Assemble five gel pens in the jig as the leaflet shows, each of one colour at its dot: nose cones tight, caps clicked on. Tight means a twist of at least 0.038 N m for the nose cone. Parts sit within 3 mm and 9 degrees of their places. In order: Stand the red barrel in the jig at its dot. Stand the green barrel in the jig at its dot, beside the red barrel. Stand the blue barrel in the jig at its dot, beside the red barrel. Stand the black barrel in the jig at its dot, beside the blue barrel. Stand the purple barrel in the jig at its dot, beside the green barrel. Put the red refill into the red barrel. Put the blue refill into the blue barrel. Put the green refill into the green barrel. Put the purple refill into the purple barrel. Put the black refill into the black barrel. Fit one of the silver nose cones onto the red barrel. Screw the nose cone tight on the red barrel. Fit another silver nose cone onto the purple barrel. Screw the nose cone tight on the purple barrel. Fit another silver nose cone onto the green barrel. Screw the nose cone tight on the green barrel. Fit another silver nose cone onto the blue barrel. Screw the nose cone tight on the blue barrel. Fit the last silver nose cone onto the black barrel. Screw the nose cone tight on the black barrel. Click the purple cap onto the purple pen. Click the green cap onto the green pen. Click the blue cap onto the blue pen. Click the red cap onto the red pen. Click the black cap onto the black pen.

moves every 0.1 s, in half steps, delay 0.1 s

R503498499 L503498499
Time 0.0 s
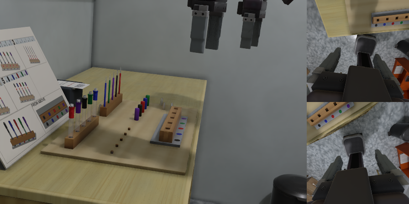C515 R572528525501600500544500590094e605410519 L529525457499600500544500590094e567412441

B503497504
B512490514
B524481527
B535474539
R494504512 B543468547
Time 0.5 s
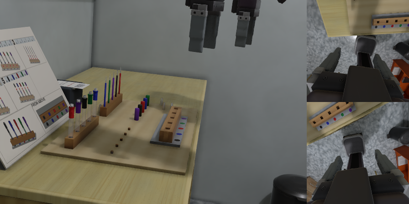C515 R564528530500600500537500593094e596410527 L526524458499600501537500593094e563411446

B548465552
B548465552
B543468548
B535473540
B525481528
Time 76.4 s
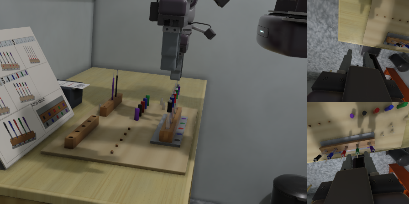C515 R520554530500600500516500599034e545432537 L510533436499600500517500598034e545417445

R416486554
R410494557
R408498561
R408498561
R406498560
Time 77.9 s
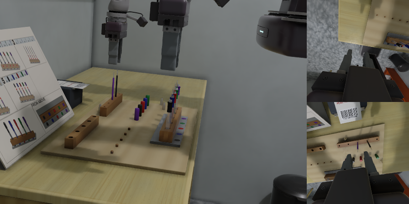C515 R472554560501600500516500599034e528455555 L510533436499600500517500598034e545417445

hold
hold
R503498499
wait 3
R502512501
R503524499
R503536499
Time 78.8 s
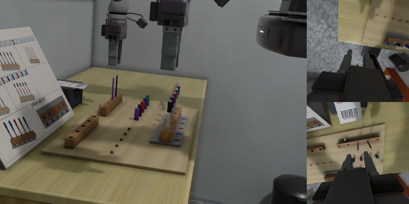C515 R472557559501600500516500599034e527457555 L510533436499600500517500598034e545417445

R502538501
R502536501
R502528501
R502516501
R504510502
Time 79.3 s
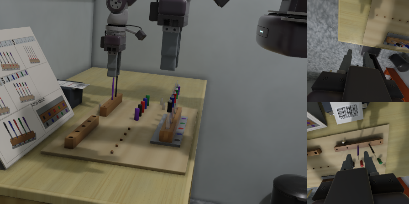C515 R472565559501600500516500599034e526464555 L510533436499600500517500598034e545417445

hold
hold
R503498499500500500466
hold
hold
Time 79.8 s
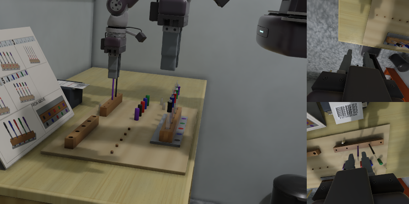C515 R472566559501600500516500599002e526464555 L510533436499600500517500598034e545417445

R502498501
hold
hold
R502482501
R502462501
R504438500
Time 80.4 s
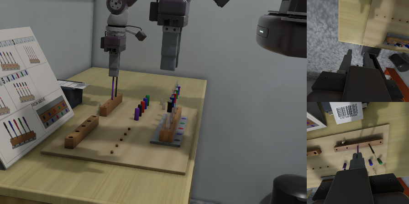C515 R472563559501600500516500599001e526461555 L510533436499600500517500598034e545417445

R510424498
R521424495
R535432489
R557442480
R578450475
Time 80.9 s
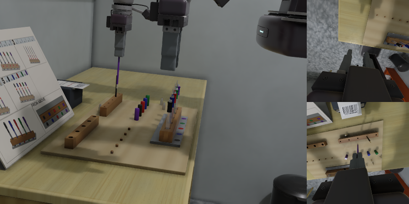C515 R479545557500600500516500599001e533443553 L510533436500600500517500598034e545417445

R594460470
R600468466
R604472463
R606474464
R603476465
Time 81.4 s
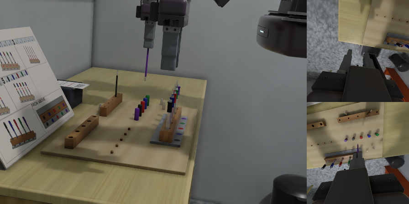C515 R504537548500600500516500599001e548425548 L510533436500600500517500598034e545417445

R600476468
R589482471
R573490477
R548502486
R524510492
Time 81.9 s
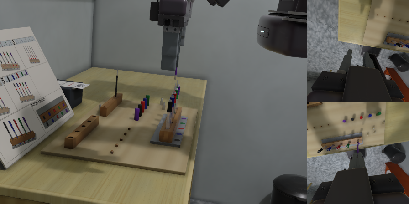C515 R524533541500600500516500599001e560416545 L510532436499600500517500598034e545417445

R511510497
hold
hold
hold
R502500501
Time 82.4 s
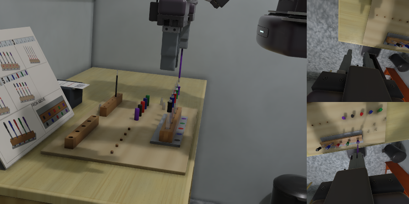C515 R525535541501600500516500599001e560417544 L510533436499600500517500598034e545417445

R501504503
R501508503
R501510503
R502510501
hold
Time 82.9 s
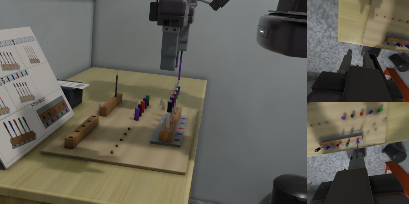C515 R525537541501600500516500599001e558418544 L510533436499600500517500598034e545417445

hold
R502500501
R502514501
R502532501
R502556501
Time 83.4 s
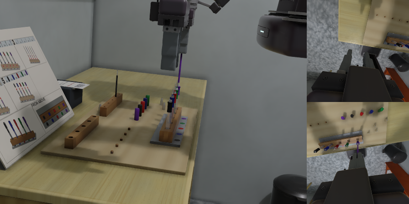C515 R525541541501600500516500599001e556421544 L510532436499600500517500598034e545417445

R502572501
R502572501
R504564500
R504550500
R504538500
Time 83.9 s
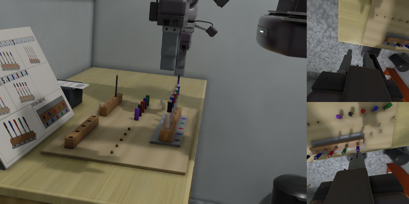C515 R525558541501600500516500599001e545434543 L510533436499600500517500598034e545417445

R504526502
R502516501
R502506501
hold
hold
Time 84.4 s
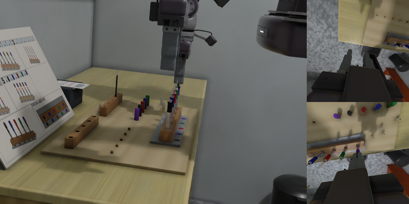C515 R525562541501600500516500599001e543437543 L510533436499600500517500598034e545417445

hold
R502500501500500500533
hold
hold
R502498501
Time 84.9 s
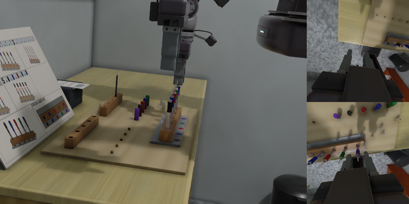C515 R525562541501600500516500599034e543438543 L510533436499600500517500598034e545417445

R502490501
R502474501
R492462507
R473456518
R450464533
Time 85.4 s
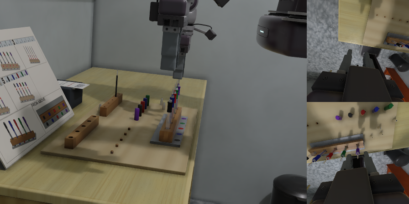C515 R523556542501600500516500599034e546432544 L510533436499600500517500598034e545417445

R427476546
R414488555
R409494555
R408496556
R410494557
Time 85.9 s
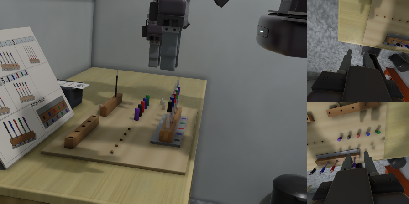C515 R500552555502600499516501599034e539437553 L509533436499600500517500598034e545417445

R408494556
R410494553
R418498550
R433502542
R453508530
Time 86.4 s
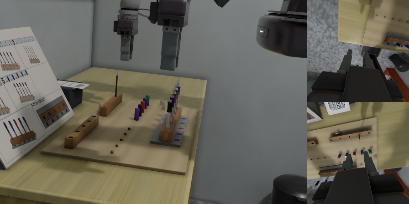C515 R478552569502600499516501599034e531450560 L510533436499600500517501598034e545417445

R475514514
R490514506
hold
hold
hold
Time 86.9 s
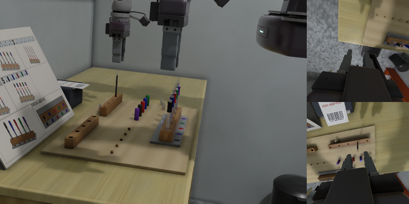C515 R474554571501600500516500599034e529455562 L510532436499600500517500598034e545417445

R503510499
R503524499
R502536501
R502540501
R502536501
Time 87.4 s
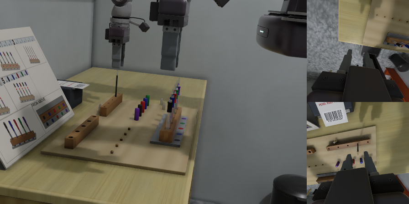C515 R474561571501600500516500599034e528460562 L510532436499600500517500598034e545417445

R503528499
R503518499
R502508501
R502502501
hold
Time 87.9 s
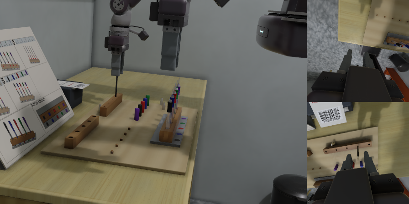C515 R474566571501600500516500599034e527464562 L510532436499600500517500598034e545417445

R503500499500500500466
hold
hold
hold
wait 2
R502480501
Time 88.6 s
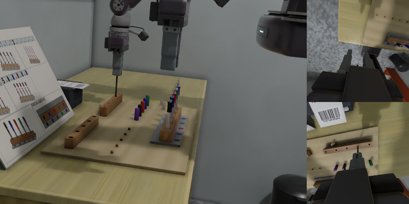C515 R474566571501600500516500599002e527464562 L510532436499600500517500598034e545417445

R502462501
R503438499
R507424495
R514422480500500500500
R524430463
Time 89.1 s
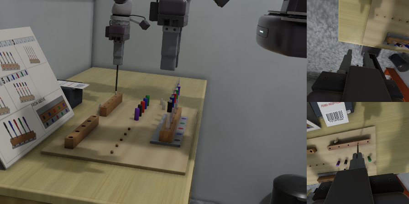C515 R475553570500600500516500599002e530451560 L510533436500600500517501598034e545417445

R533444440
R542458423
R548470410
R552476403
R552480403
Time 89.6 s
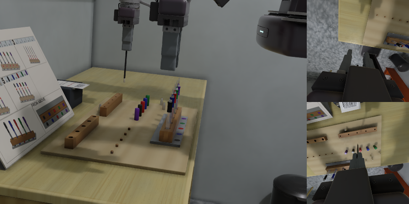C515 R484541552500600500516500599002e538437549 L510533436500600500517501598034e545417445

R554482404
R554482404
R555484402
R555482402
R554482404
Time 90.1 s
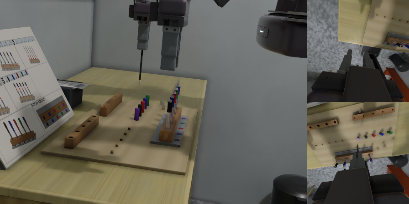C515 R497537526500600501516499599002e546429535 L510533436500600500517501598034e545417445

R554482404
R555482402
R554482404
R552484407
R545494422
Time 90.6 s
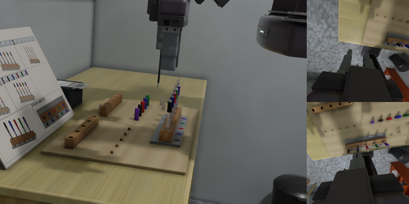C515 R511532501500600501516499599002e555425522 L510533436500600500517500598034e545417445

R535504437
R522512462
R511516483
R505512496
hold
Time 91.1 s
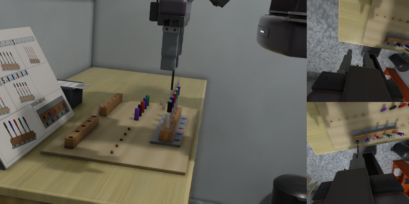C515 R516535490501600500516499599002e556427517 L510533436499600500517500598034e545417445

hold
R504498502
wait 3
R503498504
hold
hold
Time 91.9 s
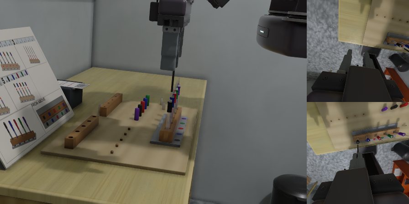C515 R517535490501600500516500599002e556427517 L510533436499600500517500598034e545417445

hold
R502500501
R501504503
R501508503
R501510503
R502510501
hold
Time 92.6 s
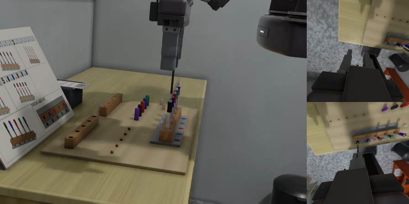C515 R516537490501600500516500599002e555428516 L510533436499600500517500598034e545417445

hold
hold
R504514502
R504534502
R502556501
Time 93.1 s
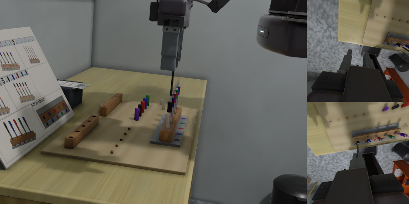C515 R516540490501600500516499599002e554431515 L510532436499600500517500598034e545417445

R502572501
R501574503
R503564504
R504550502 L504498502
R504540502
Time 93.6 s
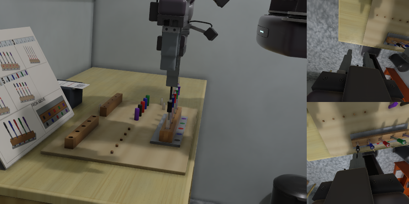C515 R516557490501600501516499599002e548442511 L510533436499600500517500598034e545417445

R502526501
R502514501
R502506501
hold
hold
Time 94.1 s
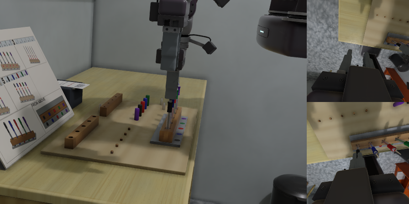C515 R516562490501600500516500599002e547446511 L510533436499600500517500598034e545417445

R504498502500500500532
hold
hold
hold
R501496503
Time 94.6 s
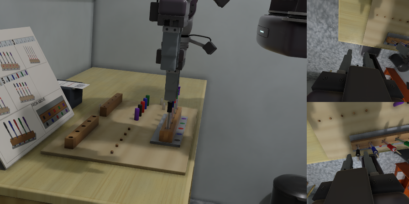C515 R516562490501600500516500599034e547446510 L510533436499600500517500598034e545417445

R501480503500498500500
R503462504500496500500
R503446511500492500500
R502440526500486500500
R502450548500484500500
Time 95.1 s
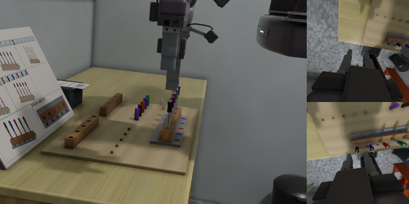C515 R516552492500600500510500599034e550438514 L510533436500600500517500598034e545417445

R503466569500482500500
R501486590500480500500
R500498606500476500500
R502506615503476499500
R503510616503476499500e480492562 Le502500501
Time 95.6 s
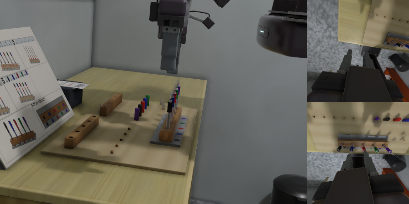C515 R516549515501600499491501600034e549431528 L510533436499600500517500598034e545417445

R503512616502474501500
R503512616502474501500
R503512616502476501500
R503510616502476501500
R503510616502476501500
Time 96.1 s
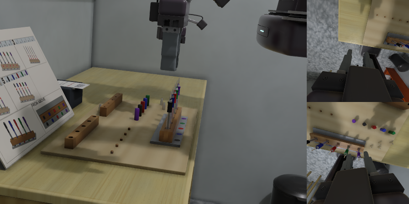C515 R517552545501600499469501595034e545431547 L510533436499600500517500598034e545417445

R503512614503476499500
R504514598504478500500
R502514580504484502500
R501516550502490501500
R501518525
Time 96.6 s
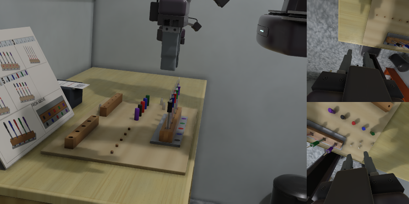C515 R517556567501600499453501588034e544434562 L510533436499600500517500598034e545417445

R500512509
hold
hold
hold
hold
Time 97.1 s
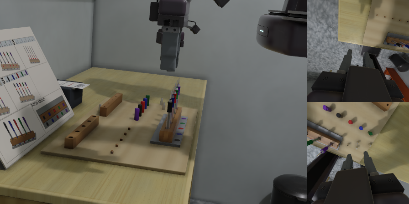C515 R517557568501600500453501588034e543436562 L510533436499600500517501598034e545417445

hold
R503502499e498504499 Le501500498
R503510499e498512499 L502496501e506504501
R504518502e498520499 Le513506502
R504524502e497526501 Le513508502
R502526501e495528502 Le511508501
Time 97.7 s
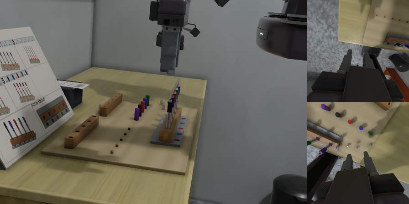C515 R517561568501600500453501588034e543439563 L510532436499600500517501598034e547418446

R502522501e496524500 Le511510501
R500518500e498520499 Le511510501
R503516499e498518499 L501498498e511510501
R503514499e498516499 Le511510501
R502514501e500516500 Le511510501
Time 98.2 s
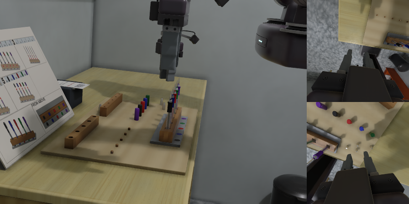C515 R517567568501600500453501588034e542444563 L510532436499600500517501598034e550420447

R502516501e500518500 L502498501e510510503
R502516501e500518500 Le510510503
R502514501e501518498 Le508510502
R503514499e500516500 Le508510502
R503514499e498516499 Le508510502
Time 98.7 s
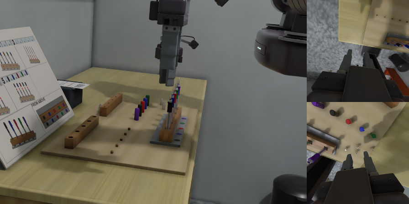C515 R517571568501600500453501588034e543449563 L510532436499600500517501598034e553423447

R502514501e498516499 Le508510502
R502512501e500516500 Le508510502
R502514501e500516500 Le508510502
R500514500e498516499 Le508510502
R500512500e498514499 L502500501e506510501
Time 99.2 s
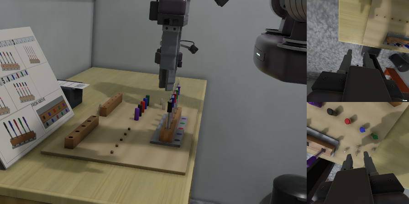C515 R517575568501600500453501588034e542453563 L510532436499600500517501598034e556425448

R503510499e501512498 Le506510501
R503512499e501514498 Le506510501
R502512501e500516500 Le508510502
R502512501e500516500 Le508510502
R502510501e500514500 Le506510501
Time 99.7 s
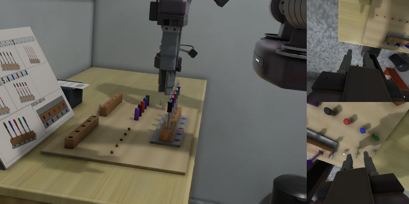C515 R517579568501600500453501588034e543456563 L510532436499600499517501598034e558427449

R502506501e501510498 Le506508501
Re504504497 Le506508501
hold
hold
hold
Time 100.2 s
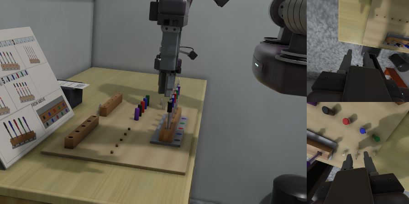C515 R517579568501600500453501588034e543458563 L510532436499600499517501598034e559429449

R501514498
R501528498
R501538498
R503542499
R503538499502502501500
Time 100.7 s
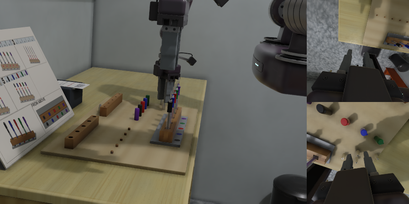C515 R517587568501600500453501588034e540464563 L510532436499600500517501598034e559429449

R503528499
R500518500
R502512501
hold
hold
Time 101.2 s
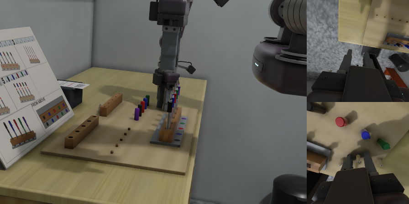C515 R517592568501600500454500589034e538468563 L510532436499600500517501598034e559429449

R500498500500500500466
hold
hold
hold
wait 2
R503482499499496502500
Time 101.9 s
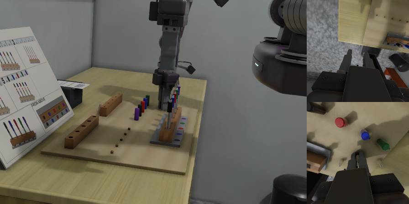C515 R517592568501600500454500589010e538468563 L510532436499600500517501598034e559429449

R503462499499492502500
R502430501500482500500
R502408501501472498500
R503400499501468498500
R504404497499468497500
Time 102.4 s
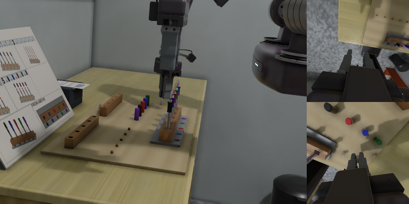C515 R517576568500600500441499580010e546453561 L510532436500600499517501598034e559429449

R505416487499470497500
R503428472498474499500
R505444451500474500500
R506456431500470500500
R510468411499466497500
